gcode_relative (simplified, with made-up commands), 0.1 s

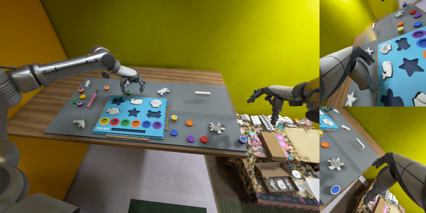R 618 -269 139, 2 1 -100, 88 48 3, 104, tips 9 -10 133, 26 112 135, 6 113 135, -11 43 71. L 658 314 80, 0 0 -100, -56 83 0, 71, tips 11 -7 134, 25 -94 136, 7 -95 135, -11 -43 71. Base. Head 15 46. Camera 115 21 574, 68 18 -71, 26 -96 0

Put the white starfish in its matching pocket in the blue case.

T2 G91 G1 X9.9 Y9.7 Z3.7 A0.1 B0.2 C7.0 S70.9
